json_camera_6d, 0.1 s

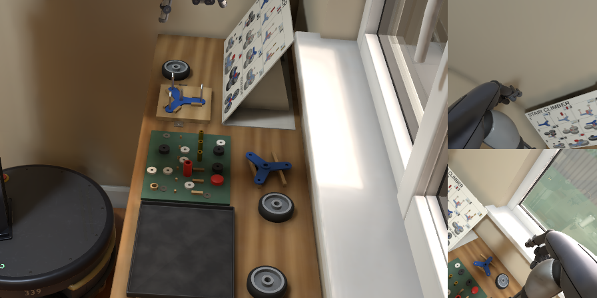R -56 -262 1271, 5 71 70, 94 -27 21, 72, tips 15 -12 123, 15 105 124, 6 44 74, -10 40 66, -22 39 59. L 62 -646 1607, -8 77 63, -97 9 -24, 96, tips 15 12 123, 21 -106 124, 4 -106 125, -13 -107 122, -28 -104 102. Camera 1815, 8 -78 -63
{"right": {"position": [-0.056, -0.262, 1.271], "rotation": [-0.344, -0.646, 0.682, 0.938, -0.273, 0.214], "gripper": 0.072, "thumb": [0.015, -0.012, 0.123], "index": [0.015, 0.105, 0.124], "middle": [0.006, 0.044, 0.074], "ring": [-0.010, 0.040, 0.066], "little": [-0.022, 0.039, 0.059]}, "left": {"position": [0.062, -0.646, 1.607], "rotation": [0.242, 0.625, -0.742, -0.967, 0.093, -0.237], "gripper": 0.096, "thumb": [0.015, 0.012, 0.123], "index": [0.021, -0.106, 0.124], "middle": [0.004, -0.106, 0.125], "ring": [-0.013, -0.107, 0.122], "little": [-0.028, -0.104, 0.102]}}

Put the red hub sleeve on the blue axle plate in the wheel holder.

{"right": {"position": [-0.023, -0.273, 1.305], "rotation": [-0.389, -0.658, 0.645, 0.906, -0.399, 0.140], "gripper": 0.072, "thumb": [0.015, -0.012, 0.123], "index": [0.015, 0.106, 0.124], "middle": [0.006, 0.044, 0.074], "ring": [-0.010, 0.041, 0.066], "little": [-0.021, 0.039, 0.059]}, "left": {"position": [0.062, -0.646, 1.607], "rotation": [0.242, 0.625, -0.742, -0.967, 0.093, -0.237], "gripper": 0.096, "thumb": [0.015, 0.012, 0.123], "index": [0.021, -0.106, 0.124], "middle": [0.004, -0.106, 0.125], "ring": [-0.013, -0.107, 0.122], "little": [-0.028, -0.104, 0.102]}}
